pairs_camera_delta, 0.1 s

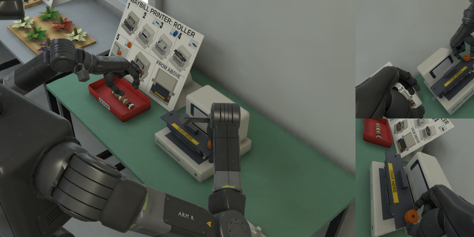R 105 73 1314, 0 75 66, 0 -66 75, 12, tips 14 29 124, 16 67 125, 6 44 70, -10 40 62, -21 39 56. L -149 -90 1323, 34 66 67, -84 53 -9, 30, tips 14 -24 124, 24 -69 125, 6 -69 125, -10 -40 66, -22 -39 60. Base. Camera 1052, -1 -75 -66

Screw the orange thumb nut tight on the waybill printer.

R: position x=+0 y=-1 z=+0 rotation rx=+0.4 ry=+23.4 rz=+20.1 grip=-12 thumb thumb_x=+3 thumb_y=+15 thumb_z=-5 index index_x=+3 index_y=-20 index_z=-6 middle middle_x=+0 middle_y=+0 middle_z=-3 ring ring_x=+0 ring_y=+0 ring_z=-3 little little_x=+0 little_y=+0 little_z=-2 | L: position x=+0 y=+0 z=+0 thumb thumb_x=+0 thumb_y=+0 thumb_z=+0 index index_x=+0 index_y=+0 index_z=+0 middle middle_x=+0 middle_y=+0 middle_z=+0 little little_x=+0 little_y=+0 little_z=+0 | base forward=+0 left=+0 turn_left=+0.0
